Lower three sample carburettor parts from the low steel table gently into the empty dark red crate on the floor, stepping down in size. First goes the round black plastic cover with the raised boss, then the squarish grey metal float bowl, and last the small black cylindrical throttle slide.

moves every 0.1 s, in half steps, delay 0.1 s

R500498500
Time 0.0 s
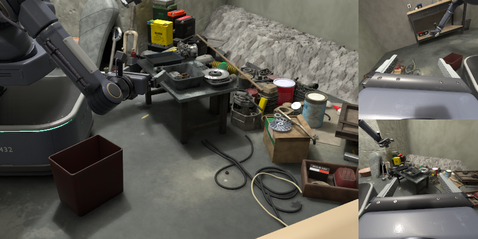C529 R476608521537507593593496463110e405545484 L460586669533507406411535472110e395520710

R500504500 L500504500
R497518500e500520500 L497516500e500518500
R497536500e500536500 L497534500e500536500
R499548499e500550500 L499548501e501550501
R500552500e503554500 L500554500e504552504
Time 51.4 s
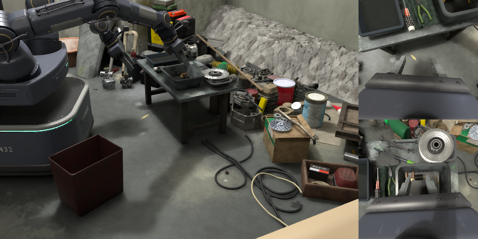C529 R508650647544587523546500411040e438570575 L448660668557582505509500400066e415539693

hold
R500498497
hold
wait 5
R499496499
hold
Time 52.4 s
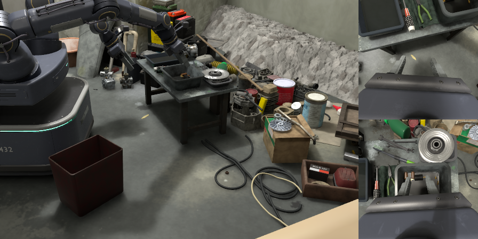C529 R508650646544586523547500412040e438570575 L448660668557582505509500400066e415539693

hold
hold
R503520503500502500500
R507540504500504500500
R509554505500504500500
R512550505
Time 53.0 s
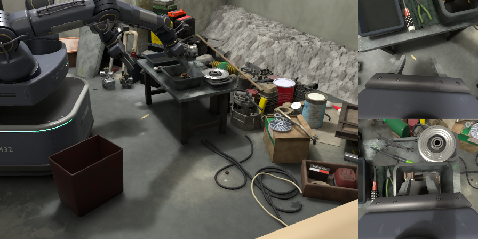C529 R509656647545587522545500411040e438575577 L448660668557582505509500400066e415539693

R509544505
R507530504
R504514501
hold
hold
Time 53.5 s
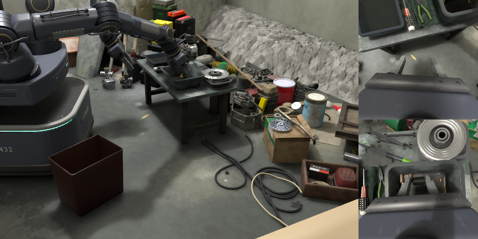C529 R511664648545587522545500411040e438583580 L448660668557582505509500400066e415539693

R499498499500500500496
hold
hold
R499498499500500500496
hold
R499498499500500500496
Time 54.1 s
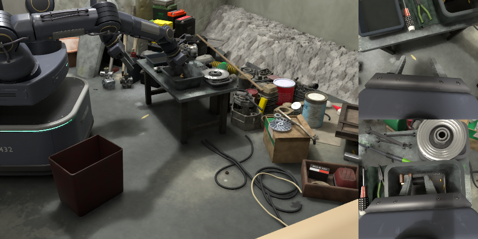C529 R511664648545587522545500411033e438583580 L448660668557582505509500400066e415539693

hold
hold
hold
R500498500500500500496
hold
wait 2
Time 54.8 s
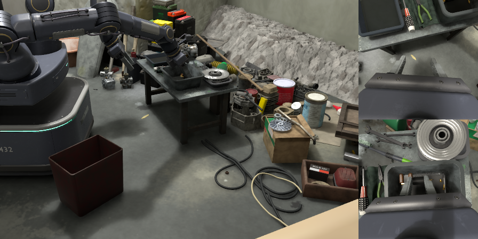C529 R511664648545587522545500411031e437583580 L448660668557582505509500400066e415539693

R500476500
R500452500
R500420500
R497404497
R493396481499500499500
R486404461497500497500
